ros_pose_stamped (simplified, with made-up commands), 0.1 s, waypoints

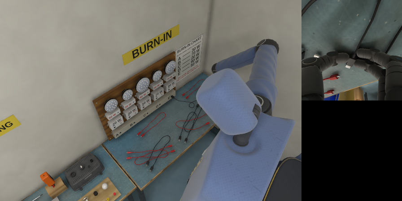R 441 -825 2, -8 17 -98, -79 -61 -4, 13, tips 0 -18 158, 15 20 156, -15 16 160. Base. Camera 8 395 1424, 47 -50 -73, -78 -61 -8
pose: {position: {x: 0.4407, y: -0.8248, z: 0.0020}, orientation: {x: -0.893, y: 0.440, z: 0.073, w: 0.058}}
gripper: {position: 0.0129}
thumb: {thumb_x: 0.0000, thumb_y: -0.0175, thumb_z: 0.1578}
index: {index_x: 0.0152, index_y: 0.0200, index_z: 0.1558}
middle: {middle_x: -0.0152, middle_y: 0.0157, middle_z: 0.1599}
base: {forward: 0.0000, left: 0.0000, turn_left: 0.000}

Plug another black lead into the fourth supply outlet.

pose: {position: {x: 0.4433, y: -0.8232, z: 0.0018}, orientation: {x: -0.893, y: 0.439, z: 0.076, w: 0.068}}
gripper: {position: 0.0000}
thumb: {thumb_x: 0.0000, thumb_y: -0.0054, thumb_z: 0.1507}
index: {index_x: 0.0152, index_y: 0.0110, index_z: 0.1549}
middle: {middle_x: -0.0152, middle_y: 0.0047, middle_z: 0.1539}
base: {forward: 0.0000, left: 0.0001, turn_left: 0.000}
